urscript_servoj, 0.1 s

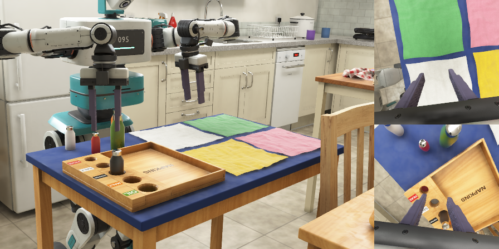R joints 97 55 -88 97 -92 95 -95, 504 -313 128, 11 -6 -99, 68 73 3, 54. L joints 102 35 -91 114 100 -101 -12, 383 153 134, 0 17 -99, 100 -2 0, 64. Torso joints 245. Base. Camera 1566 -1006 480, -70 67 -26, 68 73 3
servoj([1.6990, 0.9580, -1.5397, 1.6907, -1.5990, 1.6567, -1.6616]) # right
rq_move(147) # right
servoj([1.7873, 0.6021, -1.5824, 1.9967, 1.7442, -1.7679, -0.2021]) # left
rq_move(128) # left
set_torso([0.245])
set_base([0.000, 0.000, 0.0000])

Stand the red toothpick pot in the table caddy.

servoj([1.7369, 1.0122, -1.5704, 1.8434, -1.5276, 1.6722, -1.4280]) # right
servoj([1.7922, 0.6019, -1.5791, 1.9959, 1.7492, -1.7719, -0.2022]) # left
set_torso([0.242])
